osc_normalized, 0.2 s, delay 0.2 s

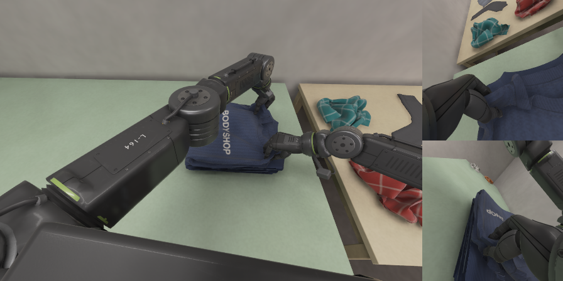R 422 -132 883, 7 23 -97, 28 93 24, 3, tips 13 27 105, 18 43 106, 4 42 107, -10 38 102, -24 40 92. L 622 -107 881, -15 21 -97, -55 79 26, 6, tips 12 -24 105, 18 -42 105, 2 -42 107, -12 -41 103, -23 -40 92. Base. Head 9 54. Camera 126 9 1351, 57 9 -81, 15 -99 0

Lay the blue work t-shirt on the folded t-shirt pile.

[0.000, 0.000, 0.000, 0.000, 0.000, 0.000, 1.00, 0.000, 0.000, 0.000, 0.000, 0.000, 0.000, 0.000, 0.000, 0.000, 0.000, 0.000, 0.000, 0.000, 0.000, 0.000, -0.006, 0.002, -0.001, 0.000, 0.000, 0.000, 1.00, 0.000, 0.000, 0.000, 0.000, 0.000, 0.000, 0.000, 0.000, 0.000, 0.000, 0.000, 0.000, 0.000, 0.000, 0.000, 0.000, 0.000, 0.000, 0.000, 0.000]
